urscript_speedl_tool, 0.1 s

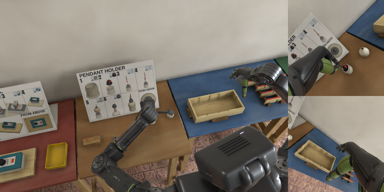R 411 848 679, 0 100 0, -22 0 98, 96, tips 15 -12 123, 21 106 124, 4 106 125, -13 107 122, -28 104 102. L -7 1039 665, -2 99 13, 3 13 -99, 0, tips 15 -37 125, 17 -50 125, 6 -44 69, -10 -41 61, -22 -40 55. Base. Camera 1137, -4 80 60, 100 4 0

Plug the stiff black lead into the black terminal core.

speedl(in_tool([0.000, 0.000, 0.000, 0.00, 0.00, 0.00]), a=5) # right
rq_move(0) # right
set_thumb([0.000, 0.000, 0.000]) # right
set_index([0.000, 0.000, 0.000]) # right
set_middle([0.000, 0.000, 0.000]) # right
set_ring([0.000, 0.000, 0.000]) # right
set_little([0.000, 0.000, 0.000]) # right
speedl(in_tool([0.000, 0.000, 0.000, 0.00, 0.00, 0.00]), a=5) # left
rq_move(255) # left
set_thumb([-0.002, 0.017, 0.002]) # left
set_index([-0.010, -0.025, -0.002]) # left
set_middle([0.000, 0.000, 0.000]) # left
set_ring([0.000, 0.000, 0.000]) # left
set_little([0.000, 0.000, 0.000]) # left
set_base([0.000, 0.000, 0.00])
